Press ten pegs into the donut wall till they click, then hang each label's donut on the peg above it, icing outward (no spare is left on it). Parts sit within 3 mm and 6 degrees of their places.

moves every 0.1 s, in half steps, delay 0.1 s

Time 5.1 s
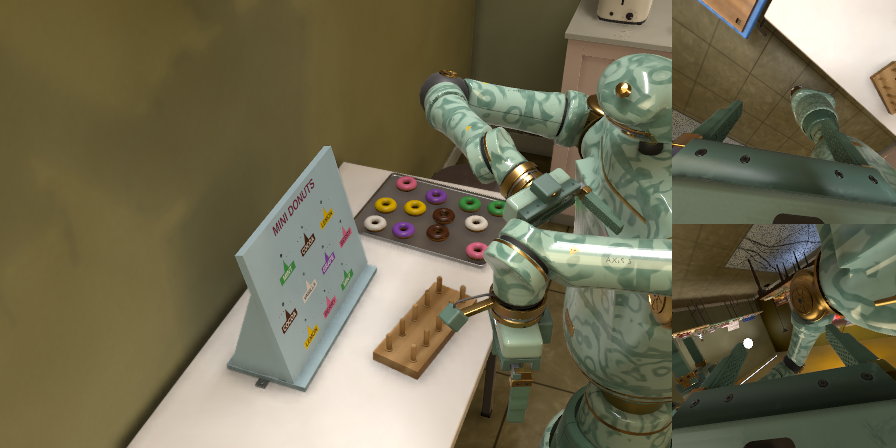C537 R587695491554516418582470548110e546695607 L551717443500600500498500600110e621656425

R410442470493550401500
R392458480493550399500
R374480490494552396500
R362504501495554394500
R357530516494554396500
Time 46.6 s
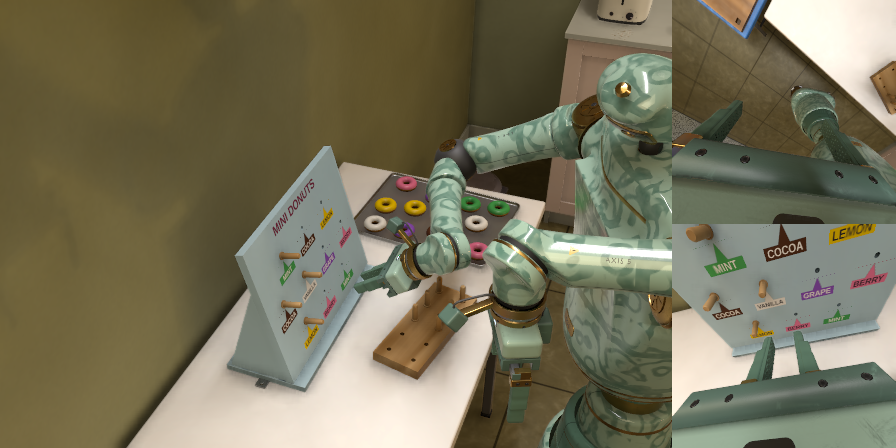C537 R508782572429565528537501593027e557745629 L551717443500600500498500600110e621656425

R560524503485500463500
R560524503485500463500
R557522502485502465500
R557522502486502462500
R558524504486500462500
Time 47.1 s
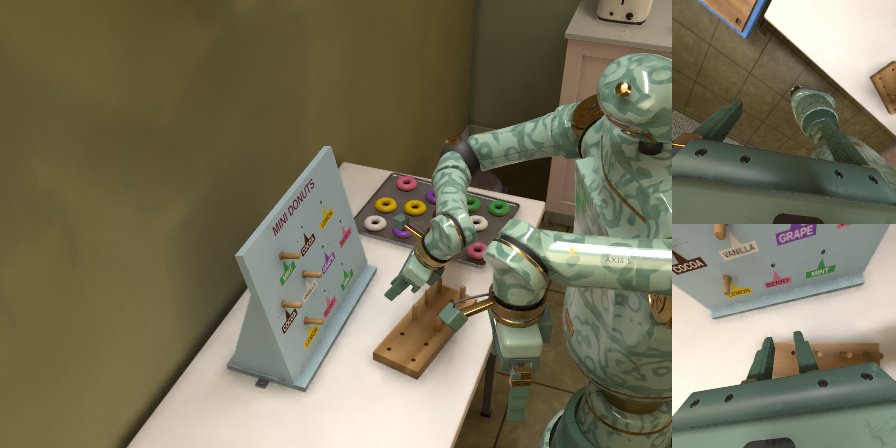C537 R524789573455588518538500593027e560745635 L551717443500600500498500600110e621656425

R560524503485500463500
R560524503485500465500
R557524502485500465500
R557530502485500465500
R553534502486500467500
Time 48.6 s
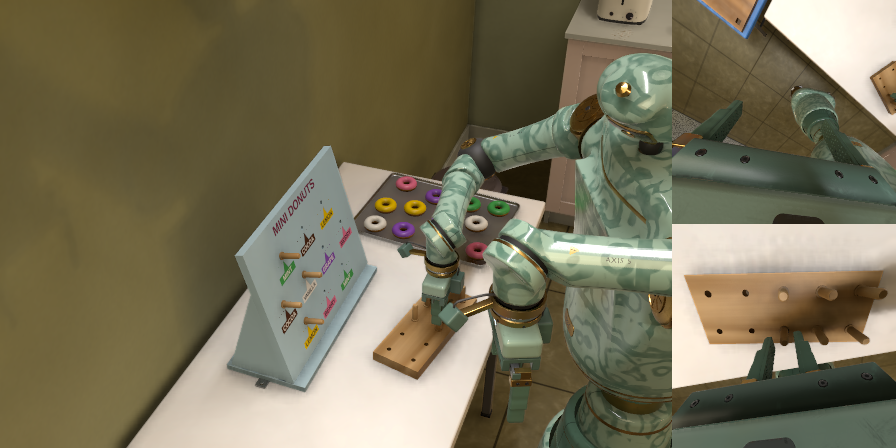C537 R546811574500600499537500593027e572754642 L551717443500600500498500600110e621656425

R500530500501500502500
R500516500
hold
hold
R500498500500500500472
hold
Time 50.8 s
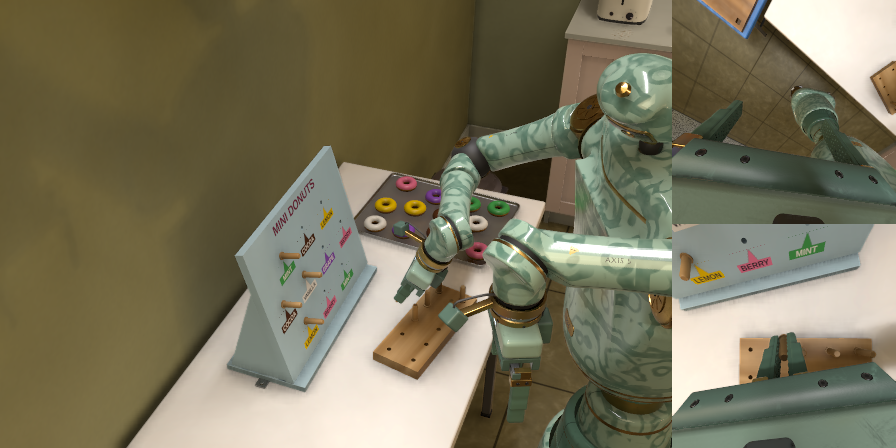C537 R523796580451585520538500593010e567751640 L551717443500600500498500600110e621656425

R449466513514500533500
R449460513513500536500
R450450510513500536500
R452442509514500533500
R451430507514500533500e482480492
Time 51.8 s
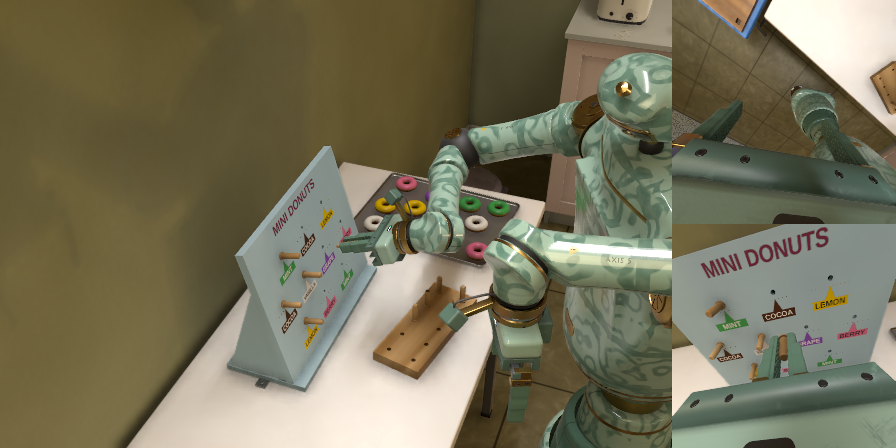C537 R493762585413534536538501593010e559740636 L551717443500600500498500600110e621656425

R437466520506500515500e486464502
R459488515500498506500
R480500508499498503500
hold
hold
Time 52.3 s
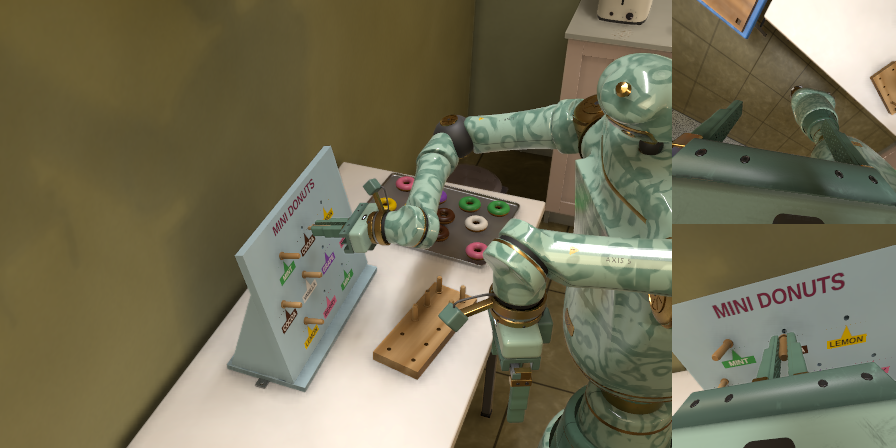C537 R482758589410526536537501593010e557735637 L551717443500600500498500600110e621656425

hold
hold
R493500505500502500500
R484502509
R480504508
R482504508
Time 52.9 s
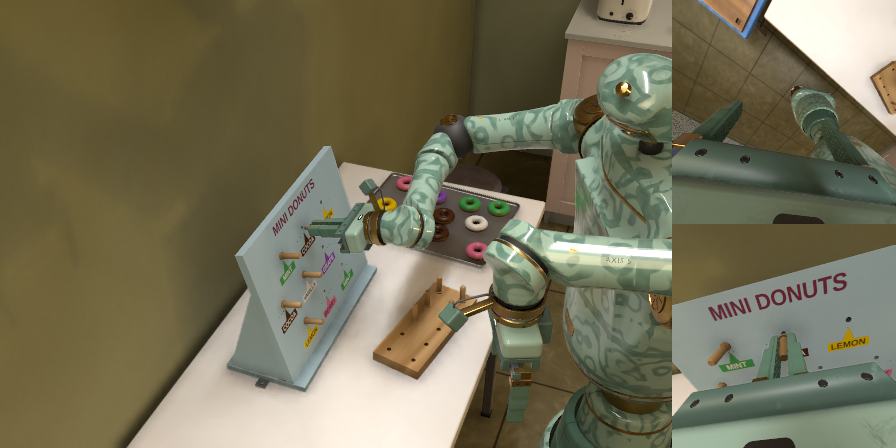C537 R480759590411526537538501592010e556734636 L551717443500600500498500600110e621656425

R487502505
R490502506
R486504508
R482504510
R480504510
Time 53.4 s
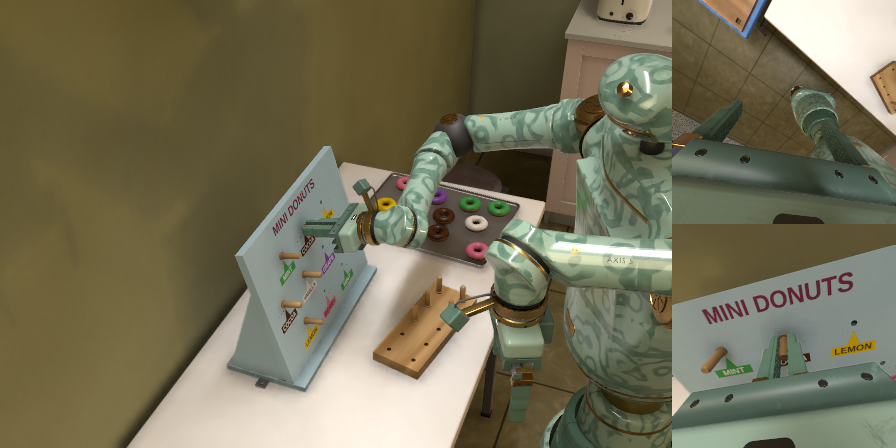C537 R477760591411526536538501593010e556734636 L552717443500600500498500600110e621656425

R477506512
hold
R482504510
Re496488500
hold
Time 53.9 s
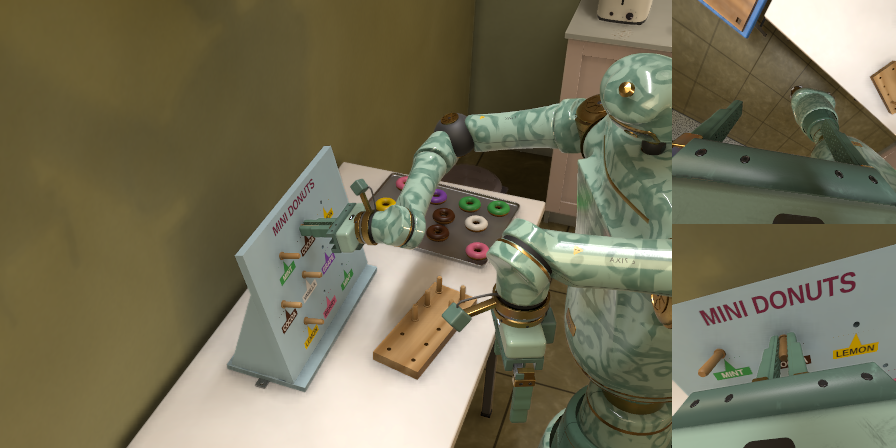C537 R477760591411526536538501593010e556733636 L552717443500600500498500600110e621656425

hold
R492502506
R497500503500500500517
R498500501
hold
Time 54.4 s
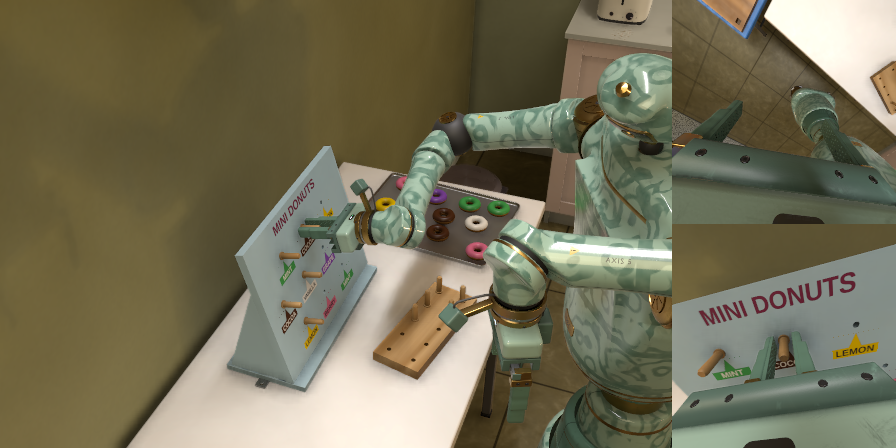C537 R476760591411526536538501593027e555733636 L551717443500600500498500600110e621656425

hold
R506496498
R518494492499500498500
R536492487498500494500
R562496478495500487500e508514503
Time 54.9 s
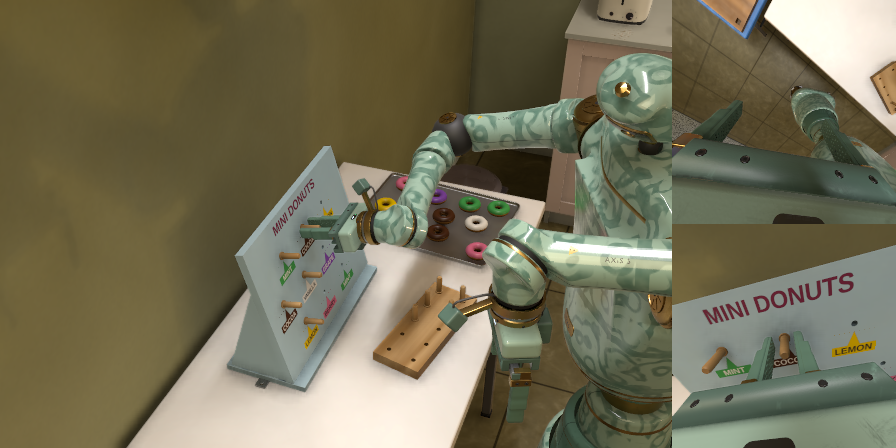C537 R480759590411528536538501593027e556734637 L551717443500600500498500600110e621656425

R582500472493500479500e509524501
R579514476490500472500e511528500
R567532483486500467500e512526502
R557540491485500465500e512520504
R554542495485502465500e510518504
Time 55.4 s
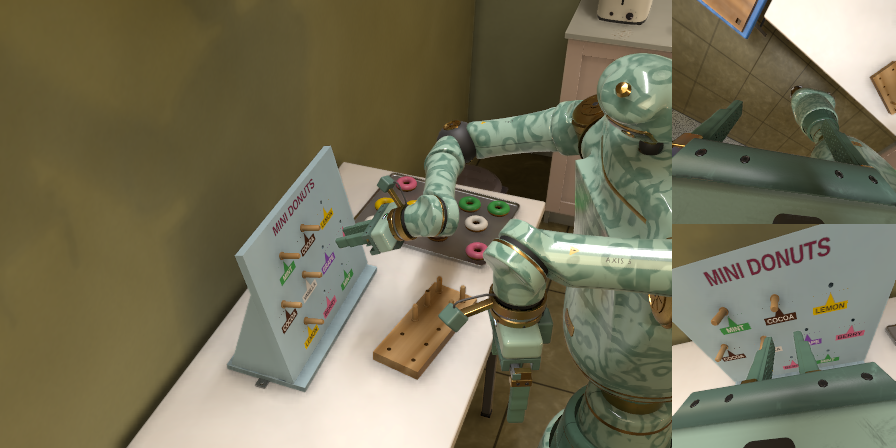C537 R499764585421553531537501593027e559740638 L551717443500600500498500600110e621656425

R550542496485502465500
R548544495485500463500
R546544496485500463500
R548544495485500463500
R546542496485500465500
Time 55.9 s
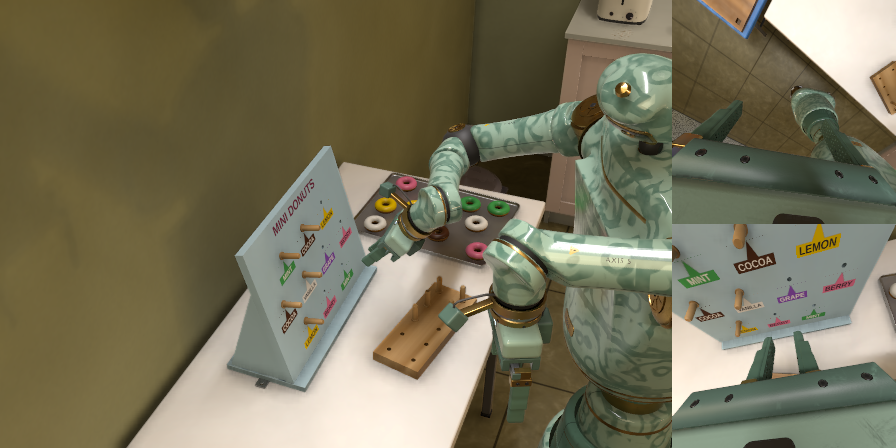C537 R512776583444580522538501593027e562742640 L551717443500600500498500600110e621656425

R545542499487500464500
R545544499485500465500
R544544497485500465500
R546546496485500463500
R546546496485500465500
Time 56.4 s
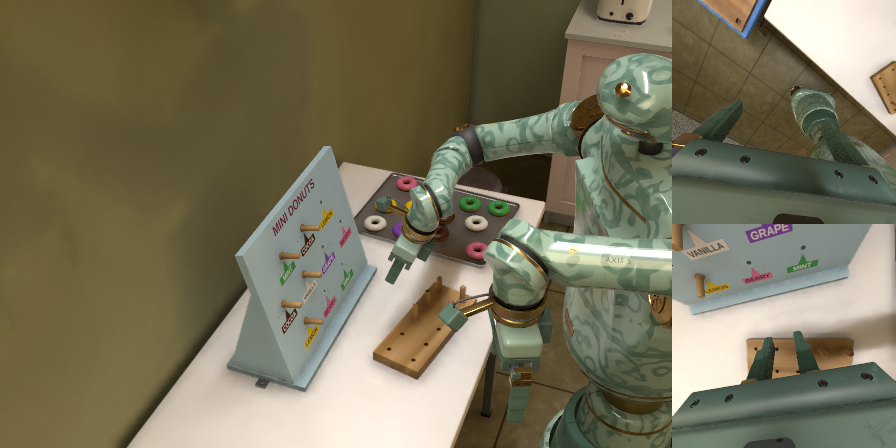C537 R524788583474596511538500593027e565745643 L551717443500600500498500600110e621656425

R547550498485500465500
R542552498486500467500
R530548498490500476500
R520538500494500485500
R511522500
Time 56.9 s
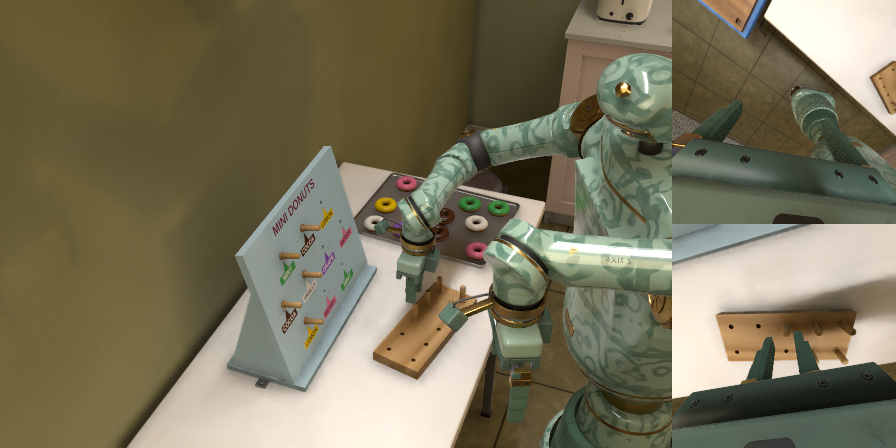C537 R534801582499600500538500593027e570750645 L551717443500600500498500600110e621656425

hold
R500500500500500500500
R500498500
R500500500
R500510500
R501524502
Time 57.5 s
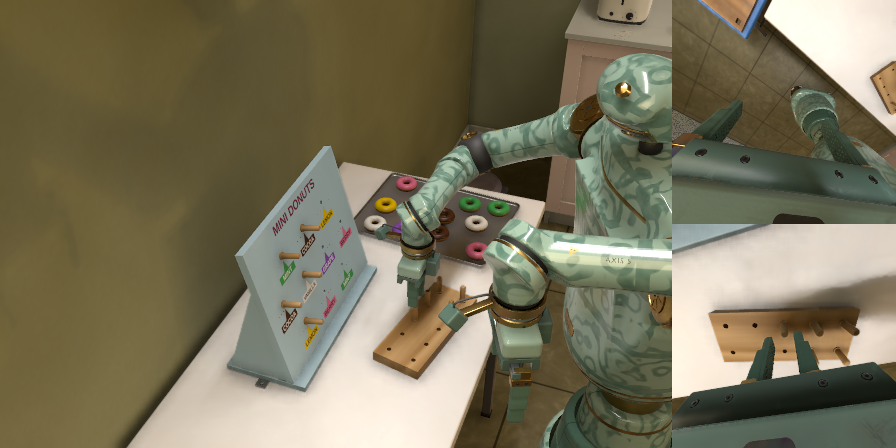C537 R534803582500600500538500593027e570751645 L551717443500600500498500600110e621656425

R501542502
R500554500
R500546500e517530489
R500532500
R501516502
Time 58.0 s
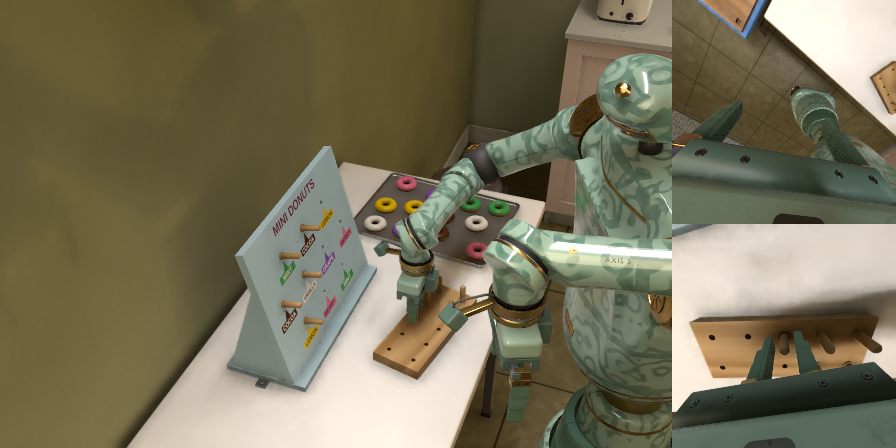C537 R534814582500600500538500593027e574757642 L551717443500600500498500600110e621656425

hold
hold
R500498500500500500472
hold
hold
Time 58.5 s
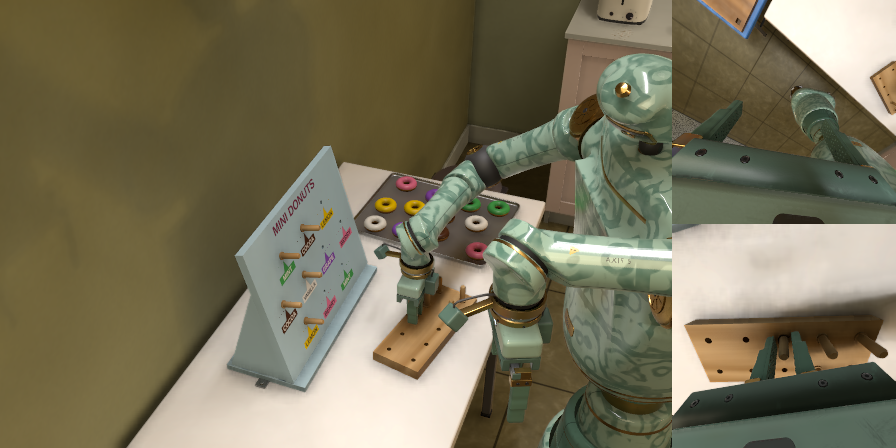C537 R534815582500600500538500593010e574757642 L551717443500600500498500600110e621656425

hold
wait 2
R502482499
R499464498501500502500
R489452500503504512500
R480448500505506522500
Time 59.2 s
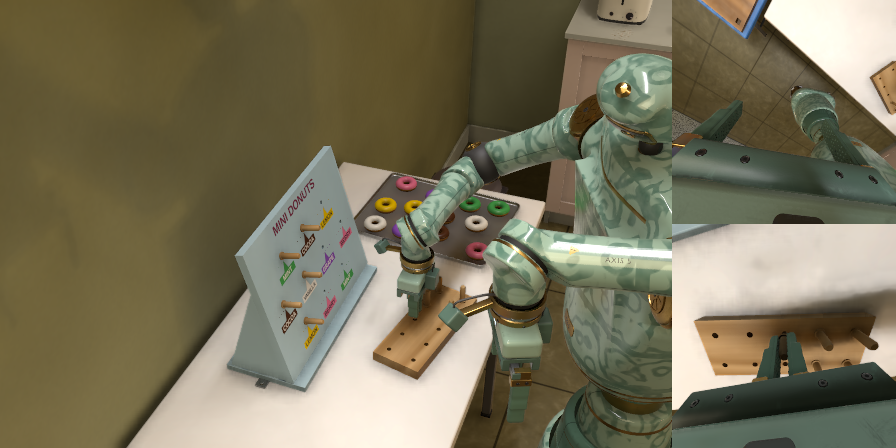C537 R533808582496600501539501592010e573754644 L551717443500600500498500600110e621656425

R473460498506508530500
R471474497508508534500
R471484497506508534500
R471488497506510534500
R471490499508510534500
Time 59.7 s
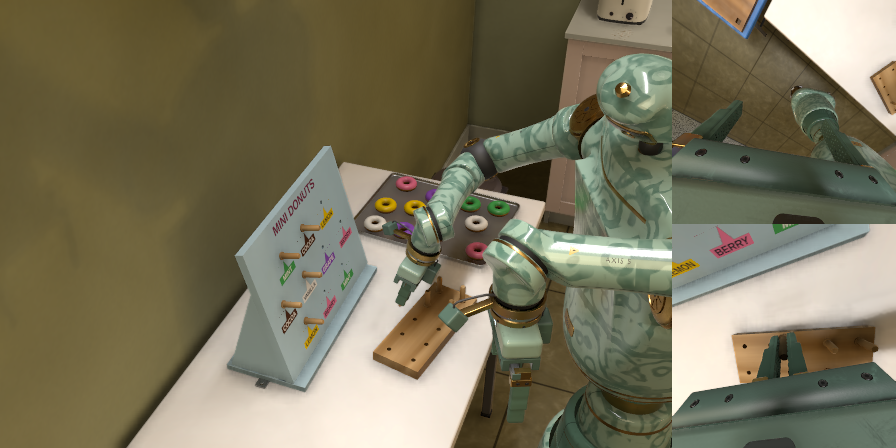C537 R525801582467594508545508589010e572754643 L551717443500600500498500600110e621656425

R469490498508508536500
R470492500506508536500
R471492499506510536500
R471492499508510534500
R471492499508508534500
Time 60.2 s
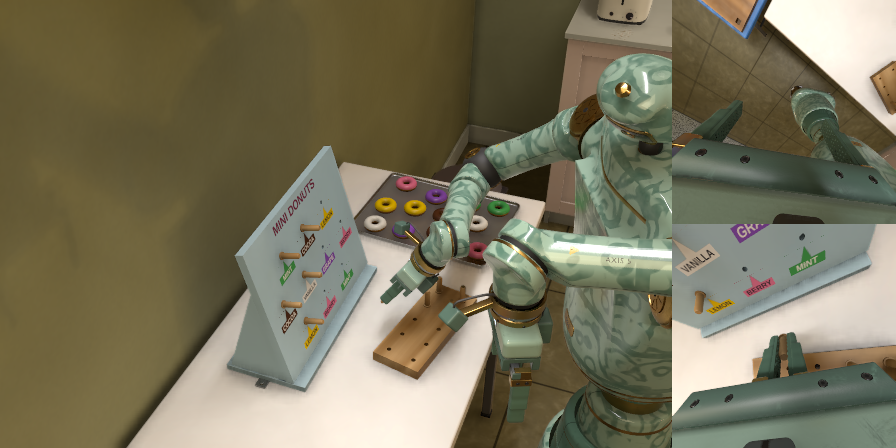C537 R517799581440578518549518586010e574759640 L551717443500600500498500600110e621656425

R471492499506508536500
R471494499506508536500
R468494502508508534500
R467492503508508534500
R465492504506510534500
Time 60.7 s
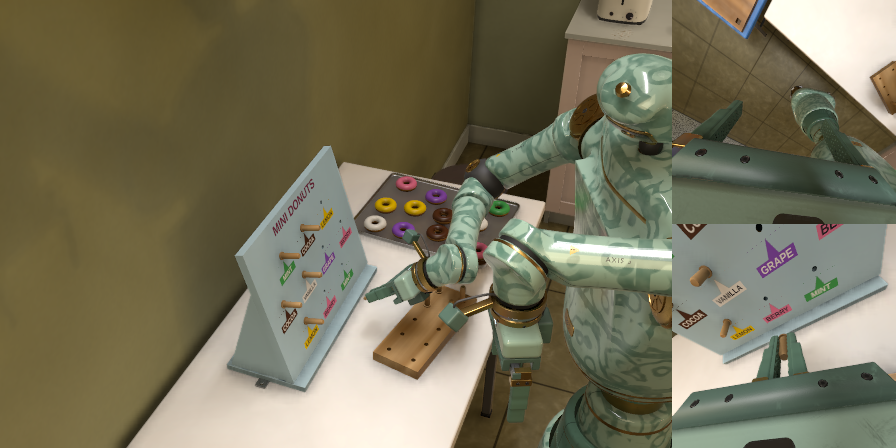C537 R508797581420554527548528583010e574763635 L551717443500600500498500600110e621656425

R462494503506508534500e504518474
R455496506508508534500e509522470
R448498511507508532500e508522468
R452504514505506522500e503514477
R462506514503502512500e497504488
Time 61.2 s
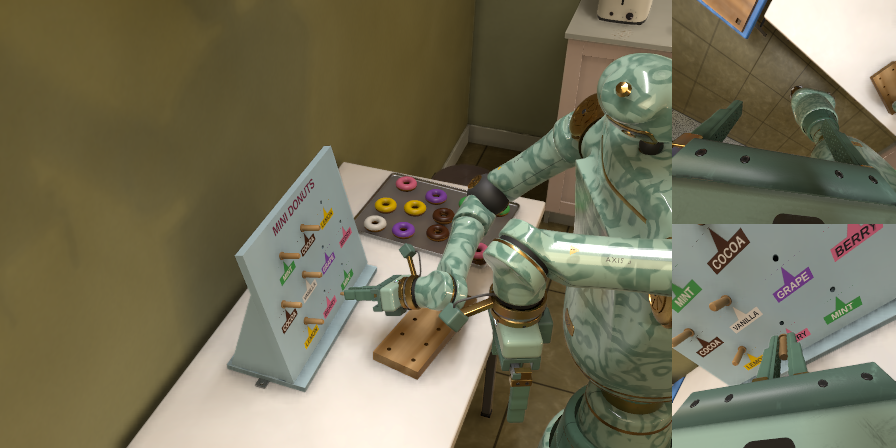C537 R496797583411528536545537581010e575767627 L551717443500600500498500600110e621656425

R480504510
hold
hold
R500498500
R498498501
R491500504498500501500
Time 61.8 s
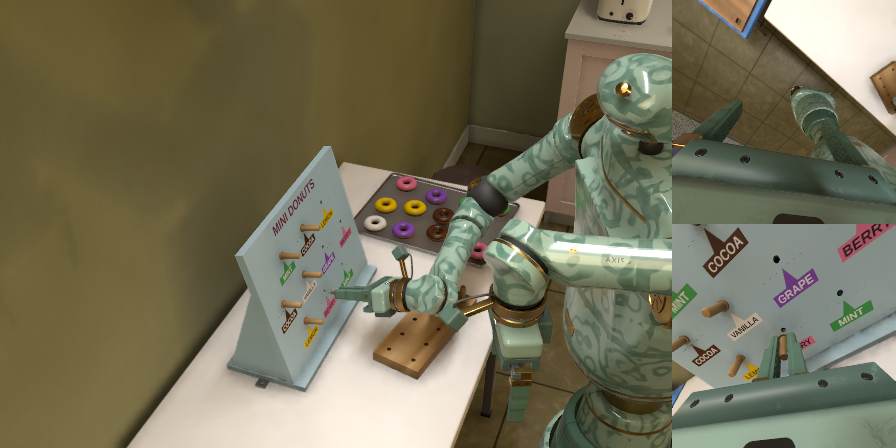C537 R493798584411526536544538581010e575767627 L551717443500600500498500600110e621656425

R484502509
R480502510
R482504508
R485504506
R487504505
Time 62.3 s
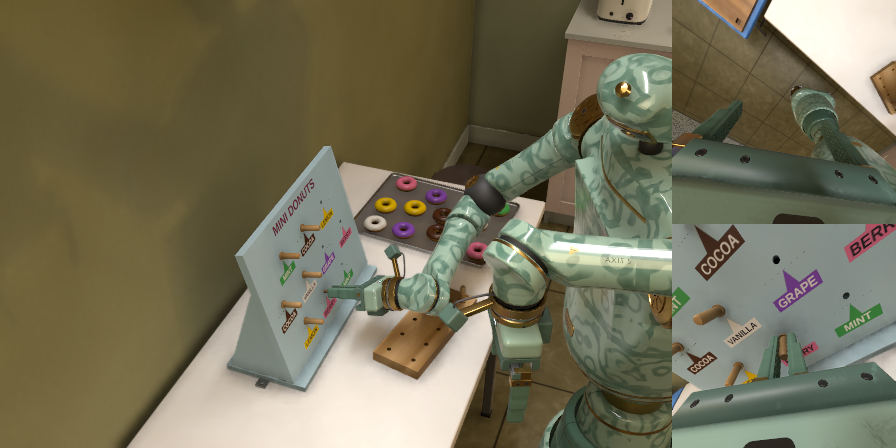C537 R489798586411526536544538581010e573766627 L551717443500600500498500600110e621656425

R484504509
R480504508
R478504509
R475506513
R475506513
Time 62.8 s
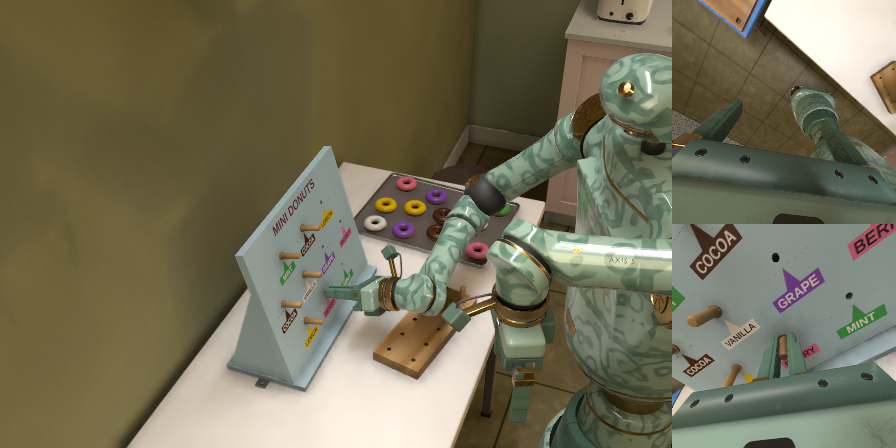C537 R487799586411527536544538581010e572765626 L552716443500600500498500600110e621656425

hold
hold
R491500504
R496498502498502501518
R498498501e496496502
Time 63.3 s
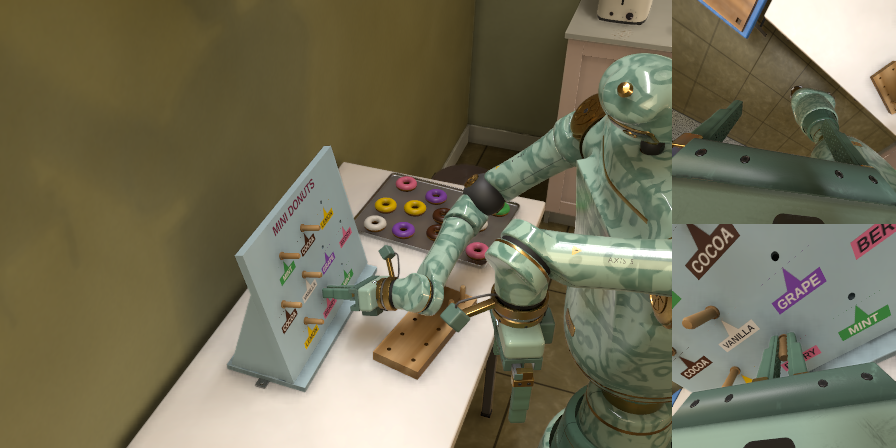C537 R486799587411527536545539581022e572765626 L551717443500600500498500600110e621656425

R498500501501500502500
hold
R504498500
R517496493499500498500
R533492486500498494500
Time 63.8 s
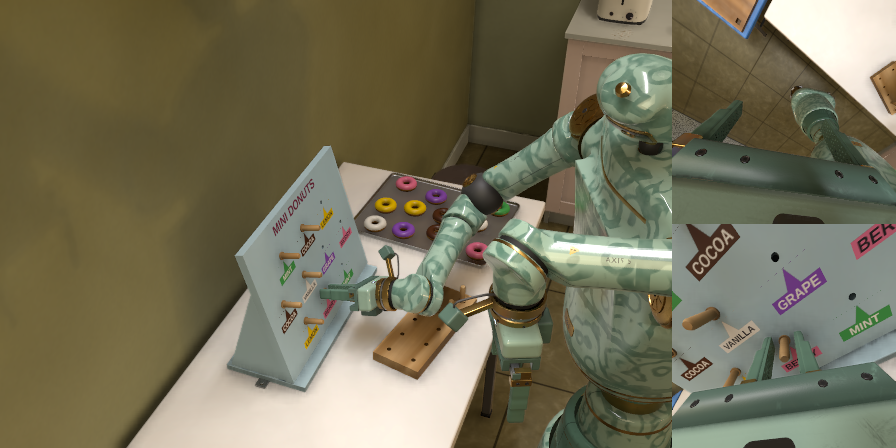C537 R487799586411526536544539581028e572765627 L551717443500600500498500600110e621656425

R558486478497496488500
R578484474497494482500e529514518
R578488480496494474500e528510521
R572496490495492467500e527508523
R563500495494492466500e524508522
